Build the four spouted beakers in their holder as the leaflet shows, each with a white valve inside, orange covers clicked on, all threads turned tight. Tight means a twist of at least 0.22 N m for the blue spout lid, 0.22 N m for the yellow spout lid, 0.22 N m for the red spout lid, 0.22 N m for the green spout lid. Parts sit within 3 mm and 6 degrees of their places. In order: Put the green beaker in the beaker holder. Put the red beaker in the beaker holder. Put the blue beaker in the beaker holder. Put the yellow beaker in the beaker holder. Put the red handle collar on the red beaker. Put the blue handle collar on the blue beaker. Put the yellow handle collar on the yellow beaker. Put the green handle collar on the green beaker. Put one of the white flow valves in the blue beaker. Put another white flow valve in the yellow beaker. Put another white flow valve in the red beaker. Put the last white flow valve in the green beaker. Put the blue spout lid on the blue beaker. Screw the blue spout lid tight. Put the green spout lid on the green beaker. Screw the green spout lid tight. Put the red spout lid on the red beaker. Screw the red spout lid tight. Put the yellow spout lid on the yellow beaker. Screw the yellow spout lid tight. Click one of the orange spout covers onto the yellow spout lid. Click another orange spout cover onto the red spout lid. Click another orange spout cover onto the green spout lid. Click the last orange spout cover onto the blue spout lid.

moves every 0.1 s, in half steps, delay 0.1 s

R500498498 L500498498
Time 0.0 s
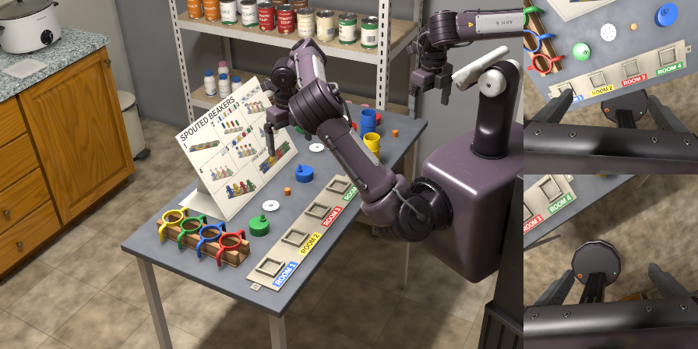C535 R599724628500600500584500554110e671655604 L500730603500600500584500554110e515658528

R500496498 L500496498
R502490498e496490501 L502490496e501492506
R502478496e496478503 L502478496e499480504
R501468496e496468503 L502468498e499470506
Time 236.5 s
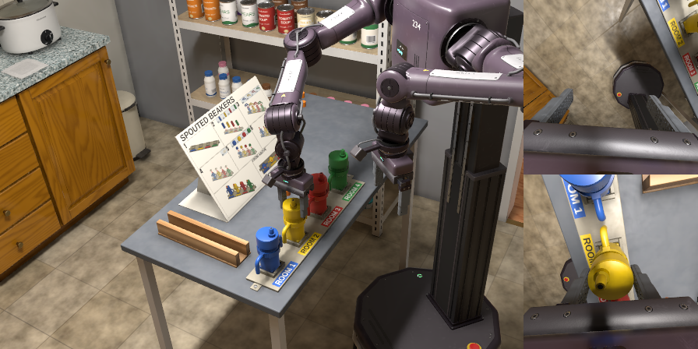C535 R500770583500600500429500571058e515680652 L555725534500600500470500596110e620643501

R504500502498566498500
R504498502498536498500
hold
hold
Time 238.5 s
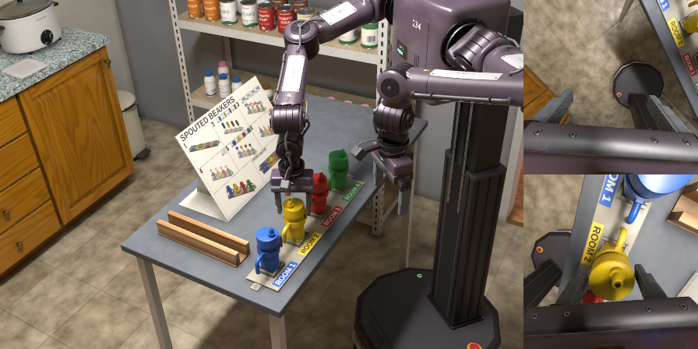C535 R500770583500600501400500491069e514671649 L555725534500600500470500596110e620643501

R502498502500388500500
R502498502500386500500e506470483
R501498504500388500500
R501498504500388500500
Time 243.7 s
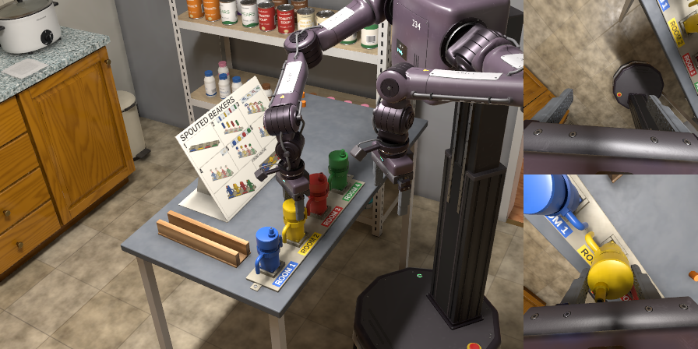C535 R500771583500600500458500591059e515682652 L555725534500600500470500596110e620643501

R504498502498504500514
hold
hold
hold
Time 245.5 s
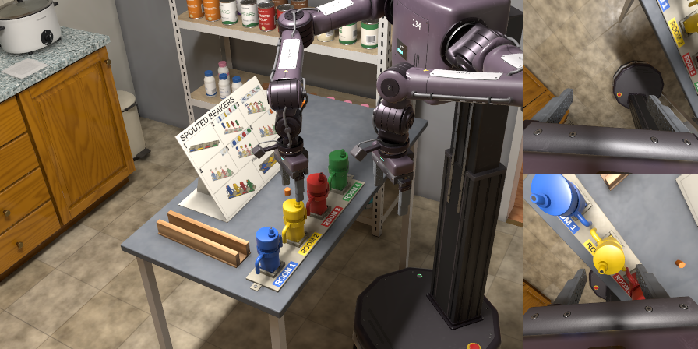C535 R500753588500600500459500591073e508663661 L556725533500600500470500596110e620643501

R493546604500492498500e483488572
R495560602500490500500e489520575
R495562600500488500500e494534578
R495562600500488500500
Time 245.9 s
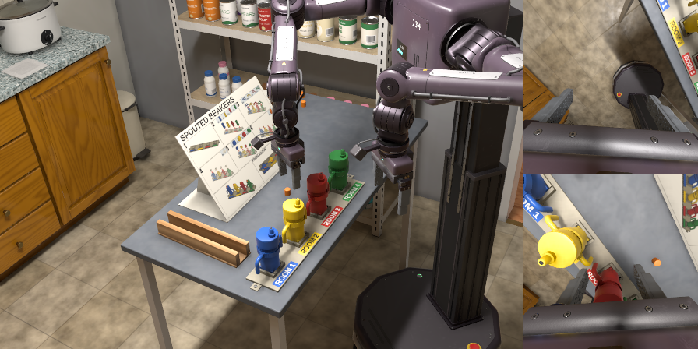C535 R498763610500600500453500588053e506664680 L555725534500600500470500596110e620643501

R496562598500490500500
R496562594500492500500
R495560586500492500500
R498552564e508516533
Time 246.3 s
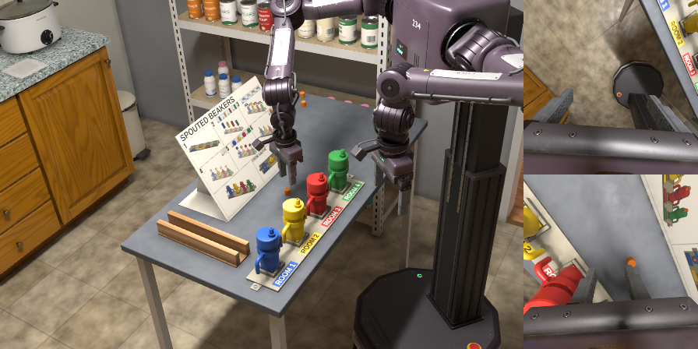C535 R497777631501600500447501585042e507670695 L556725534500600500470500596110e620643501

R499538538500498500500
R500520516500498502500
hold
R502498502
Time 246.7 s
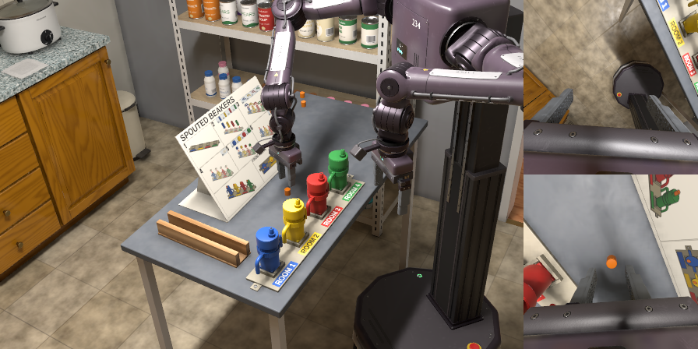C535 R497785638500600500445500583042e508671697 L555725534500600500470500596110e620643501

hold
hold
hold
R500512502
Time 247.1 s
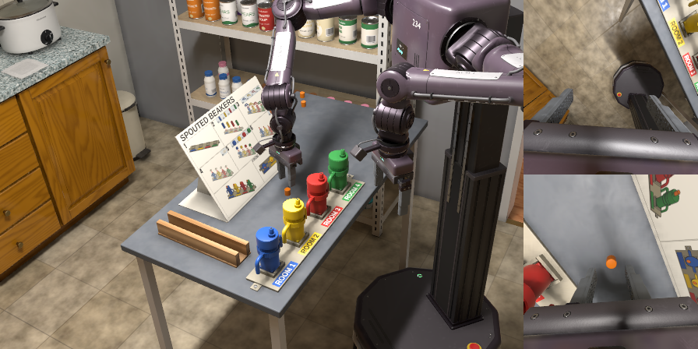C535 R497784638500600500445500583042e508671698 L555725534500600500470500596110e620643501

R500526502
R501538504
R500542502
R502538502
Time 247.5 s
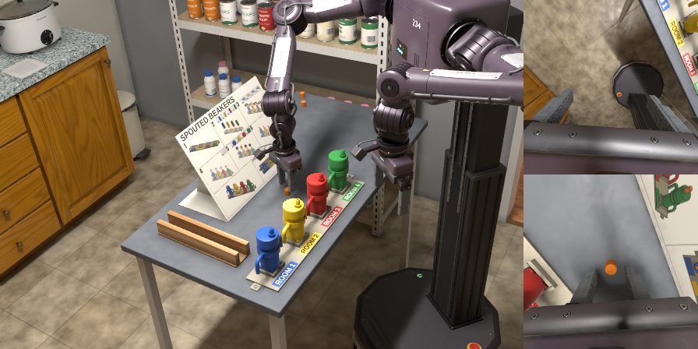C535 R496792638500600500445500583042e508676695 L555725534500600500470500596110e620643501

R502524502
R502510502
R502502502
hold
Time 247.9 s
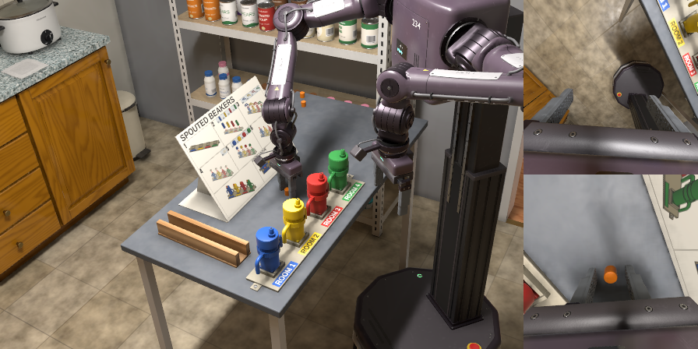C535 R496796638500600500445500583042e509678694 L555725534500600500470500596110e620643501

R502498502500500500467
hold
hold
hold
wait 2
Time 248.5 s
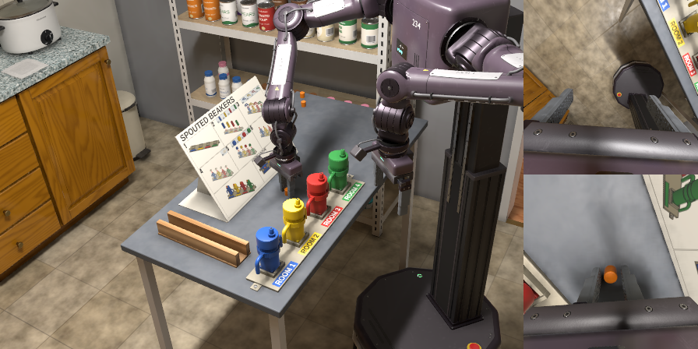C535 R496796638500600500445500583018e509678694 L555725534500600500470500596110e620643501

hold
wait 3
R502478500e496484499
R503454494e494472503
R504432470500498500500e491466491
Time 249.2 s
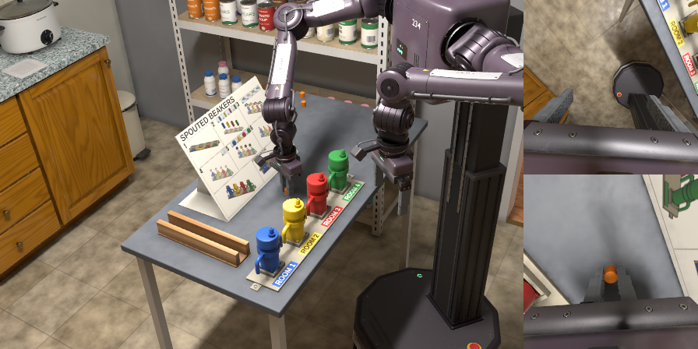C535 R496792638500600500445500583018e508675695 L555725534500600500470500596110e620643501

R509420443500496500500e488468464
R510420419500492500500e487468440
R514426405500490498500
R514430401500490500500
